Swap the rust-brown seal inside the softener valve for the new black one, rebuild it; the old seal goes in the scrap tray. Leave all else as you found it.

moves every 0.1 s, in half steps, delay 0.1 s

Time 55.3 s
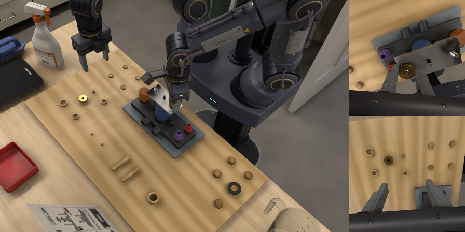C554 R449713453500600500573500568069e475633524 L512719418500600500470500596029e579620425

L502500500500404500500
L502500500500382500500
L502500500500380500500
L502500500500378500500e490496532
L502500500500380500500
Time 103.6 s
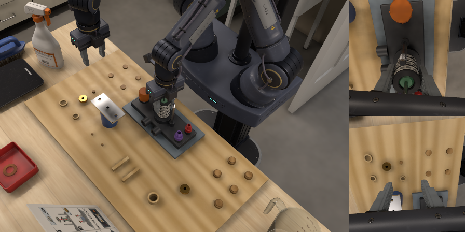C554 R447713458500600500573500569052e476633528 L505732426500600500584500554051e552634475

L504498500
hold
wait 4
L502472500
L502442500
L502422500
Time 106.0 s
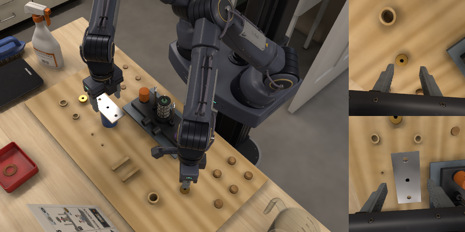C554 R459727425500600501573499569073e465646500 L522739364501600501499499600046e531646433

hold
L502498502
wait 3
R502498502
hold
hold
R504520500
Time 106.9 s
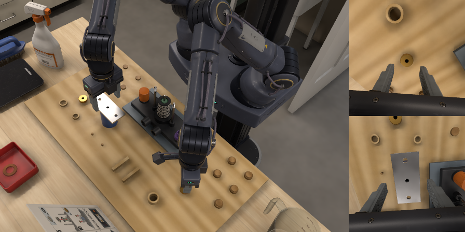C554 R459727425500600500573500569073e465646500 L522739363500600500499500600046e531646434

R504544500
R504564502
R502566502498500500500
R502552502
R502532500
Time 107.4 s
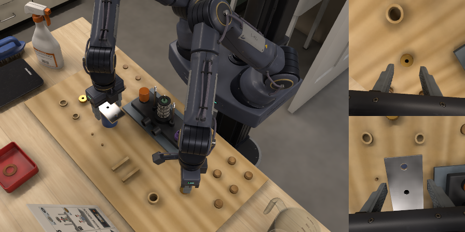C554 R460741425500600500573500569073e462650497 L522739363500600500499500600046e531646434

R502514500
R502504502
hold
R502498502500500502460
R502498500500500502460
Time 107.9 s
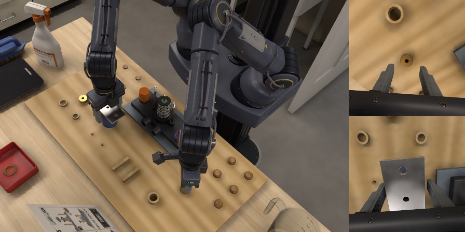C554 R460743425500600500573500569073e462651496 L522739363500600500499500600046e531646434

R502498500500500500460
R502498500500500500460
R502498502500500500460
R502498502500500500490
R502498500500500500490
R502498500500500500490
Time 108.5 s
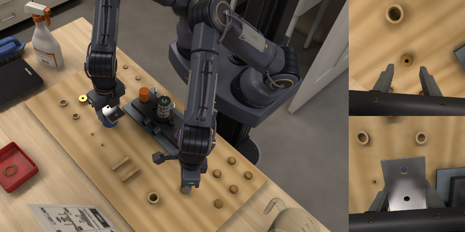C554 R460743425500600500573500569054e462651496 L522739363500600500499500600046e531646434

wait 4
R502476500
R502454500
R506436500
R514434502
R528424502e518474516
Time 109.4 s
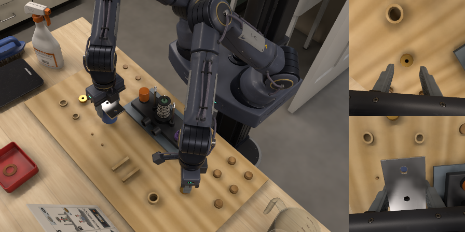C554 R460734425500600500573500569054e465646499 L522739363500600500499500600046e531646434

R546414502
R558412504
R566414504
R570416504
R572420502
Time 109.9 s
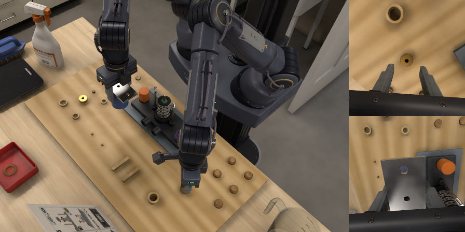C554 R473713425500600500573500569054e473637503 L522739363500600500499500600046e531646434

R576438502
R582456504
R588478506
R584490504
R578498504
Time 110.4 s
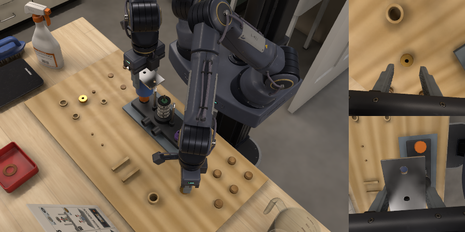C554 R494701426500600500573500569054e481631502 L522739363500600500499500600046e531646434

R566498502e508498486
R542498502
hold
hold
hold
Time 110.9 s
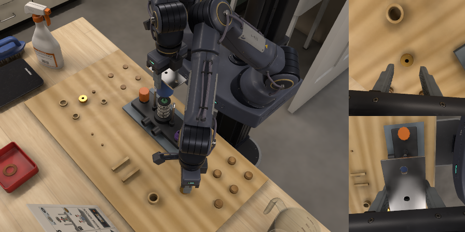C554 R505701426500600500573500569054e482631500 L522739363500600500499500600046e531646434

hold
R502520502 L502520500e500502486
R500540502 L502542500e504502472
R500550502 L502554500e506504466
R500544502 L500548502e506504468
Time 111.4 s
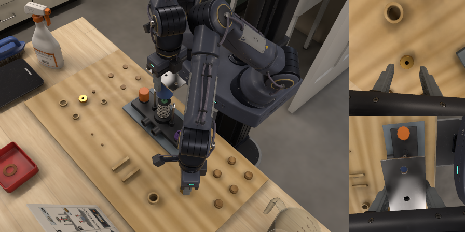C554 R504707426500600500573500568054e481632499 L522745363500600500499500600046e532646429

R502536502 L502534502
R502530502 L502520502500500502460
R502526502 L502510500500500502460
R500528504 L500500500500500500460
R502528502 L500498502
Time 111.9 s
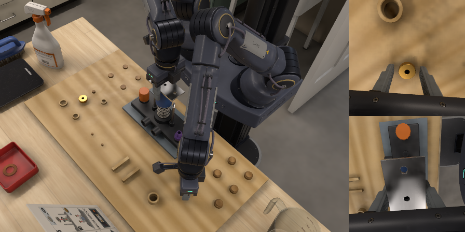C554 R505716426500600500573500568054e479634497 L523752363500600500499500600040e532647426

R502526502 L500498502500500500467
R500526502
R502526502
R502526502
R500528502
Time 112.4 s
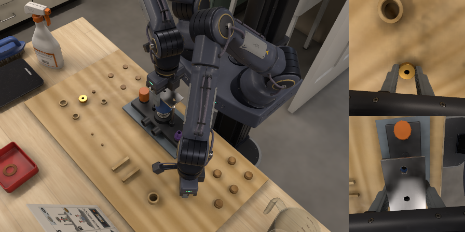C554 R505722426500600500573500569054e478635495 L522752363500600500499500600028e532647426

R500526502
R500524502
R502522502
R502518502
hold
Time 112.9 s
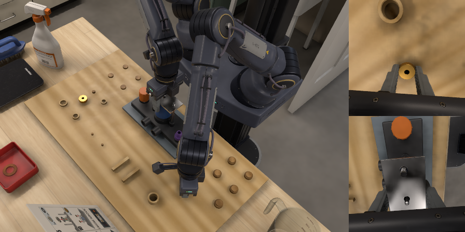C554 R505730426500600500573500568054e477638491 L522752363500600500499500600028e532647426

hold
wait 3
L500498504
hold
hold
hold
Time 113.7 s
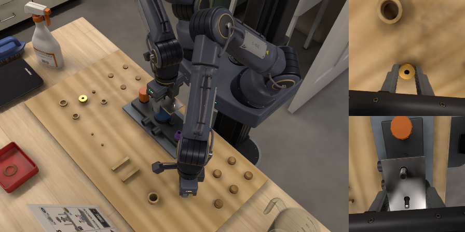C554 R505731426500600500573500569054e477638491 L522752363500600500499500600028e532647426

R500500502500500500519
hold
hold
hold
hold
hold
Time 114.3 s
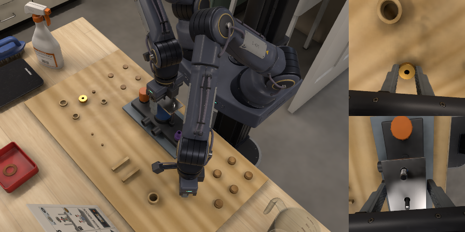C554 R504731426500600500573500569073e477638491 L522752363500600500499500600028e532647426

R502494502 L502494502
R502470502 L502476502
R502444502 L500454504
R498424502500498500500 L498436510500498500500
R488420506500494500494 L498426522500496500500
R448446516500476500500e486496544 L494416542500494500500
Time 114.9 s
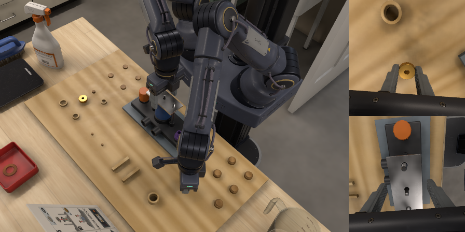C554 R504721426500600500572500569073e479635495 L522744364500600500499500600028e534643430

R404476528500458500488e466510552 L490406562500492500500
R374500536500446500500e456520556 L486400572500490498500
R372514538500444500496 L488404572500490498500
R374532536500446502500 L488408578500490500500
R376548536500448502496 L486414584500490500500
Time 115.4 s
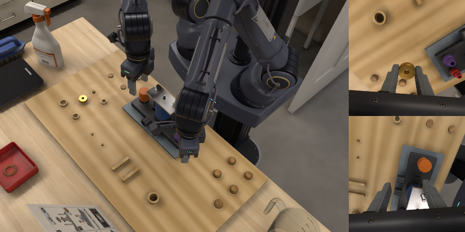C554 R477716434501600500540500592057e470638511 L519718381500600500491500600028e546631452

R384560534500450500500 L484434594502488500500e532494582
R384564534500452500496 L482454600502486500500
R388566532500452502500 L482474606502486498500
R392564532500454502500 L482482606500486498500
R410554526500462502500 L486488592500488500500
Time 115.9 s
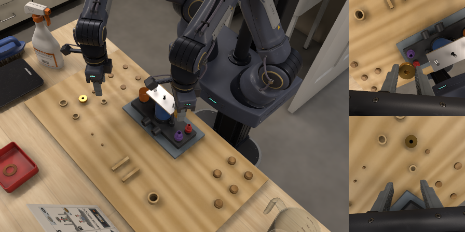C554 R447732443501600500497500600049e459650516 L514705406500600500480500598028e555632474

R428544520500470502500 L488490576500490500500
R464522510498482502500 L496494540
R490506502500494502497 L500498514502498500500
R502498500500500502500
hold
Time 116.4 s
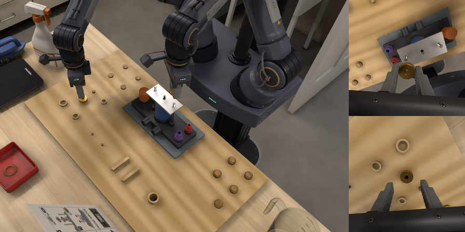C554 R434740446500600500479500598048e455656517 L512704419500600500474500596028e558633481

hold
hold
hold
L504498498
hold
R504496498 L504498498
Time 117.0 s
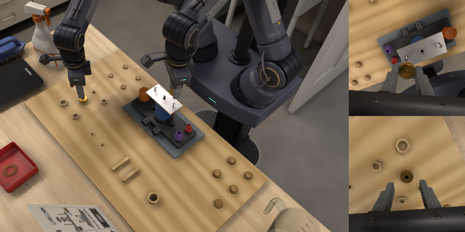C554 R434740446500600500479500598046e455656518 L512704418500600500474500596028e558633481

Re494508500 L506498498
R504496498
hold
hold
L504510500500474500500
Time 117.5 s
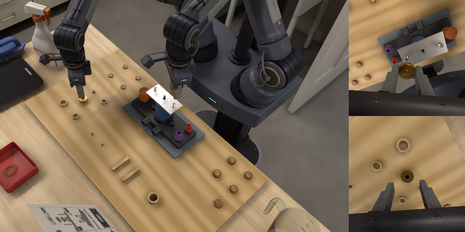C554 R435739446500600500479500598046e454656518 L512703418500600500474500596028e558633481

L504520500500448500500
L502526500500436500500
L502524500498440502500
L504528500498456502500
L504532502500474500500
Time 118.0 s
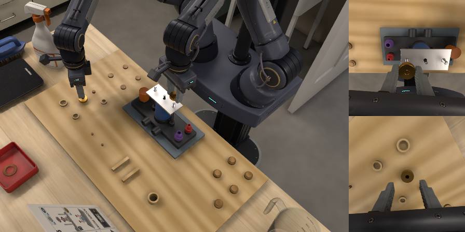C554 R435739446500600500479500598046e454656518 L512709418500600500435500576028e552639485

L504530500
L504522500500498500500
L502516500
L502516500
L504516500
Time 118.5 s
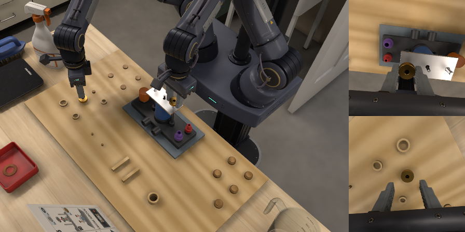C554 R435739446500600500479500598046e454656518 L512716418500600500429500571028e549642486

L504516500e490510502
hold
L502502500
hold
hold
L502502500500546500500
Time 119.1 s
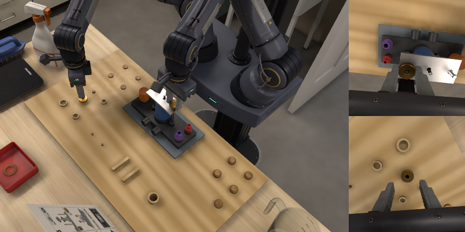C554 R435739446500600500479500598046e454656518 L512718418500600500429500571028e548643486

L502502500500594500500
L502502500500616500500
L502502500502620500500
L502502500502618500500e534456454
L502502500502620500500
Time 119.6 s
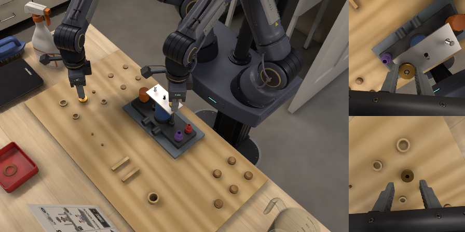C554 R435739446500600500479500598046e454656518 L512718418500600500516500599028e556632477

L502502500502622500500
L502502500502620500500
L502502500502620500500
L502502500502620500500e528474444
L502502502502620500500
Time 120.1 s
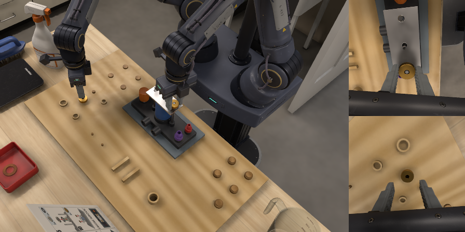C554 R435739446500600500479500598046e454656518 L512718418500600500590500543028e564624465

L502502502500618500500
L502502502500620500500
L502502502502622500500
L502502502502620500500e516490448
L502502502500620500500
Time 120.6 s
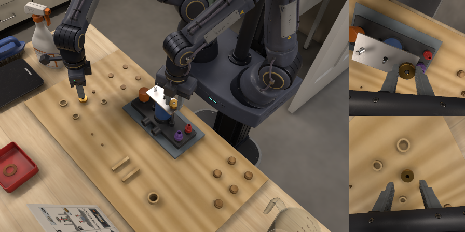C554 R435739446500600500479500598046e454656518 L512718418500600500576500435028e572619448

L502502502500620500500
L502502502500620500500
L504502502500622500500e512500460
L504502502500620500500
R502498500 L504502502500620500500
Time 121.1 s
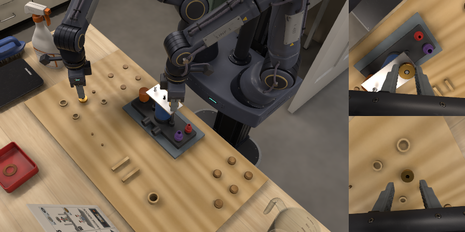C554 R435739446500600500479500598046e454656518 L512718418500600500490500401028e575618439

L504502502500620500500
L504502500500618500500
L504502500500618500500e504504474
L504502500500622500500
L504502500500620500500
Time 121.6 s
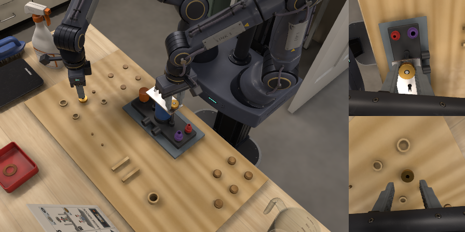C554 R435739446500600500479500598046e454656518 L512718418500600500405500469028e578619430

L504502500500622500500
L504502500500620500500
L504502500500618500500e502504480
L504502500500612500514
L502502500500582500500
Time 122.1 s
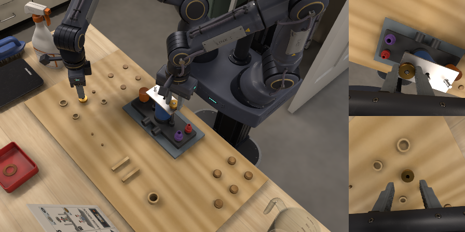C554 R435739446500600500479500598046e454656518 L512718418500600500426500567028e580620423

L502502500500542500500
L502500500500516500500
hold
hold
hold
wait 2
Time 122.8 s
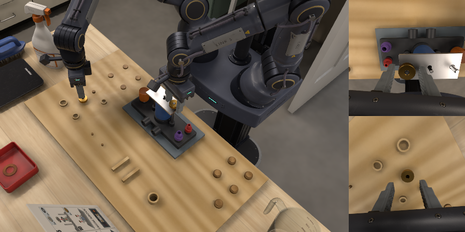C554 R435739446500600500479500598046e454656518 L512719418500600500440500580042e580620422

hold
hold
L502500502
L502500504
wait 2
L502500500
L502500500500492500500
L502500500500454500500
L502498500500410500500
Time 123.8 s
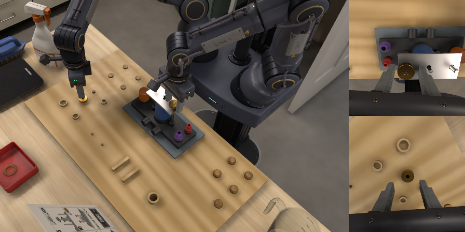C554 R435739446500600500479500598046e454656518 L512719419500600500436500577042e579620423

L502498500498386500500
L502498500498382500500e492496530
L502500500500380500500
L502498500500382500500
L502498500500382500500
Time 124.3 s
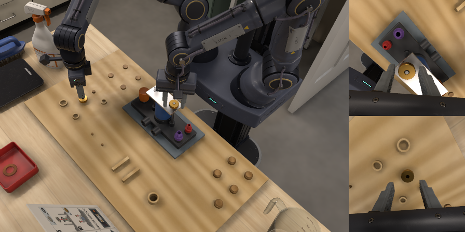C554 R435739446500600500479500598046e455656518 L512719419500600500401500488042e578619429

L502498500500380500500e490496532
L502500500500380500500
L502498500500382500500
L502498500500382500500
L504498500500384500500e486498538
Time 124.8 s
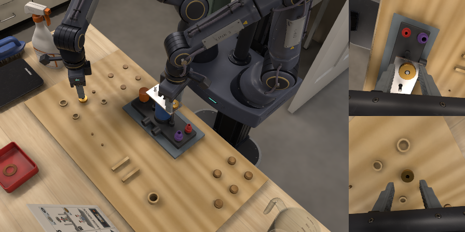C554 R435739446500600500479500598046e455656518 L512719418500600500454500411042e576618435

L502500500498380500500
L502500502498382500500
L502500502500382500500
L504498500502384500500
L502498500500382500500e478508550
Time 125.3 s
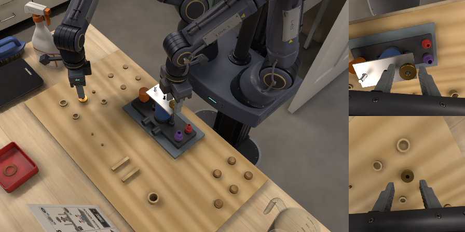C554 R435739446500600500479500598046e454656518 L512719419500600500563500423042e572619447

L502498500500382500500
L502498502500382500500
L504500500500382500500e472518556
L502500500500380500500
L502500500500380500500
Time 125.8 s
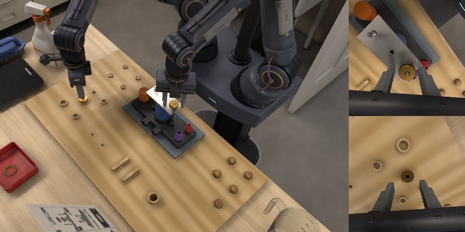C554 R435739446500600500479500598046e454656518 L512719418500600500598500517042e565623462

L502498500498382500500
L504498500498382500500e464534560
L504498500500380500500
L504500500500380502500
L502500500500382500500
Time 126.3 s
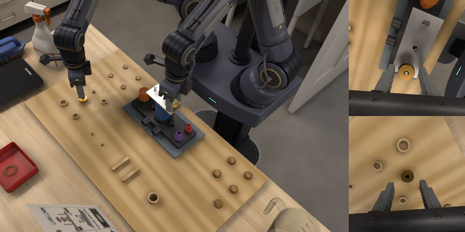C554 R435739446500600500479500598046e454656518 L512718419500600500533500594042e557631476

L504500500500382500500
L502500500500384500500e460552542
L504500500500388500460
L502498500500420500460
L502498500500460500460
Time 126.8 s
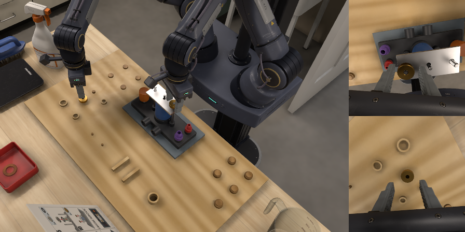C554 R435739446500600500479500598046e455656518 L512719419500600500437500577041e548642486

L504498500500486500466
L502500502
hold
hold
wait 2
L502500502500550500500
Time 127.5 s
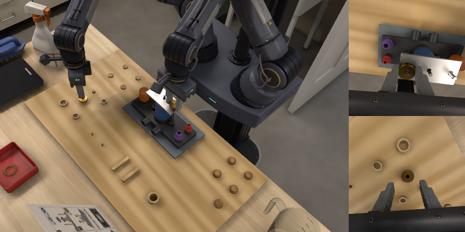C554 R435739446500600500479500598046e455656518 L512719418500600500428500570028e548643486

L502500502500596500500
L502500502502620500500e534452462
L502500502502624500500
L502500502502620500500
L502500502502620500500
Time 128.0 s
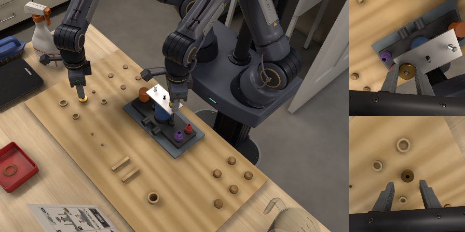C554 R435739446500600500479500598046e455657518 L512719418500600499505501600028e556632477

L502500502502622500500
L502500502502624500500e534462442
L502500502502622500500
L502500502502622500500
L502500502502622500500
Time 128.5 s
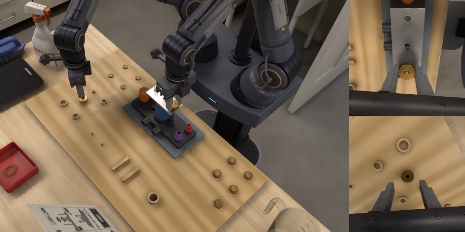C554 R435739446500600500479500598046e454656518 L512719418500600499590500544028e565623463

L502500502502620500500e524480442
L502500502502620500500
L502500502502618500500
L502500502500618500500
L502500502500622500500
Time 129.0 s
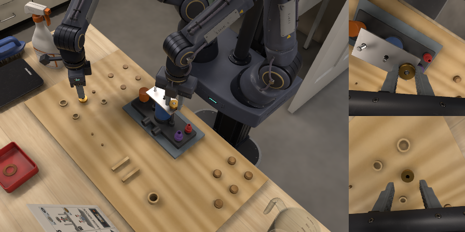C554 R435739446500600500479500598046e454656518 L512719418500600500582500443028e572619448

L502500502500620500500e512496456
L502500502500618500500
L502500502500618500500
L502500502500620500500
L502500502500618500500e508504468
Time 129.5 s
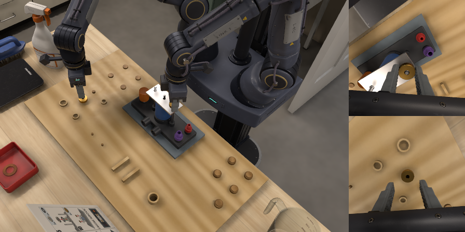C554 R435739446500600500479500598046e454656518 L512719418500600500490500400028e576618437

L502500502500620500500
L502500502500618500500
L502500502500618500500
L502500502500620500500
L502500502500620500500e502504476
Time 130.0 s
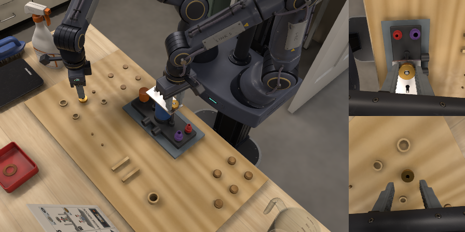C554 R435739446500600500479500598046e455656518 L512719418500600500413500451028e578619431

L502500502500618500500
L502500502500618500500
L502500502500618500500
L502500502500614500515
L502500502500580500513
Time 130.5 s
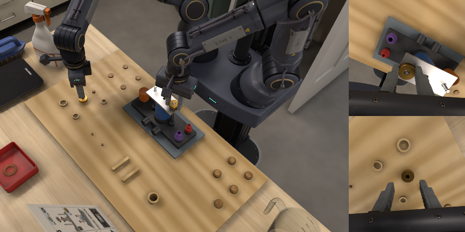C554 R435739446500600500479500598046e455656518 L512719418499600500421500561028e580620423

L502500502500540500500
L502500502500514500500
L502498500
hold
hold
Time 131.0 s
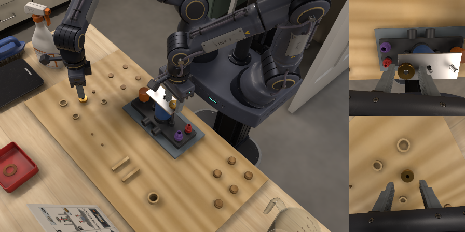C554 R435739446500600500479500598046e455656518 L512719418500600500440500580041e580620421

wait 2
L502500500500452500500e492496516
L502500500500406500500
L502498502500382500500
L502498500500382500500
L502500500500382500500
